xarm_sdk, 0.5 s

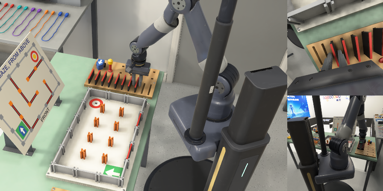R 368 249 27, -1 0 -100, 54 84 -1, 20. Base. Camera -840 743 1168, 67 -30 -68, -35 -94 7
arm.set_servo_cartesian([368.1, 249.5, 27.1, -179.7, -0.2, 147.6])
arm.set_gripper_position(157)
base.move(0.0, 0.0, 0.0)

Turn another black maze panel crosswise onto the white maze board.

arm.set_servo_cartesian([367.8, 249.7, 27.4, -180.1, 0.0, 147.6])
arm.set_gripper_position(2)
